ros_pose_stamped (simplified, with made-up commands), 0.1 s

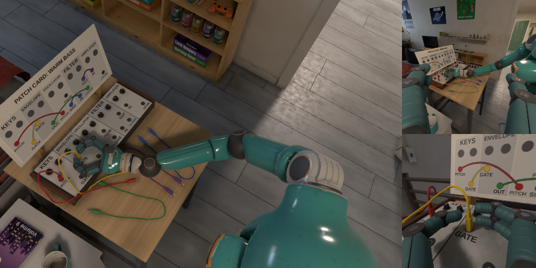R 665 -179 76, 98 21 -4, 21 -98 3, 20, tips 0 -19 130, 12 17 131, -12 18 131. L 326 207 350, 28 -96 -7, -96 -28 -2, 126, tips 0 75 145, 12 -74 147, -12 -74 147. Base. Camera 286 175 1071, 3 -51 -86, -93 -33 15
right_pose: {position: {x: 0.6648, y: -0.1788, z: 0.0758}, orientation: {x: -0.716, y: -0.088, z: -0.690, w: 0.063}}
right_gripper: {position: 0.0196}
right_thumb: {thumb_x: 0.0000, thumb_y: -0.0194, thumb_z: 0.1297}
right_index: {index_x: 0.0115, index_y: 0.0171, index_z: 0.1306}
right_middle: {middle_x: -0.0115, middle_y: 0.0176, middle_z: 0.1305}
left_pose: {position: {x: 0.3261, y: 0.2073, z: 0.3504}, orientation: {x: 0.581, y: -0.444, z: 0.551, w: 0.402}}
left_gripper: {position: 0.1261}
left_thumb: {thumb_x: 0.0000, thumb_y: 0.0752, thumb_z: 0.1454}
left_index: {index_x: 0.0115, index_y: -0.0741, index_z: 0.1465}
left_middle: {middle_x: -0.0115, middle_y: -0.0741, middle_z: 0.1465}
base: {forward: 0.0000, left: 0.0000, turn_left: 0.000}

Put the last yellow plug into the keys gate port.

right_pose: {position: {x: 0.6570, y: -0.1804, z: 0.0764}, orientation: {x: -0.716, y: -0.088, z: -0.689, w: 0.063}}
right_gripper: {position: 0.0190}
right_thumb: {thumb_x: 0.0000, thumb_y: -0.0187, thumb_z: 0.1298}
right_index: {index_x: 0.0115, index_y: 0.0178, index_z: 0.1309}
right_middle: {middle_x: -0.0115, middle_y: 0.0173, middle_z: 0.1303}
left_pose: {position: {x: 0.3263, y: 0.2072, z: 0.3498}, orientation: {x: 0.581, y: -0.443, z: 0.550, w: 0.403}}
base: {forward: -0.0001, left: -0.0001, turn_left: 0.000}
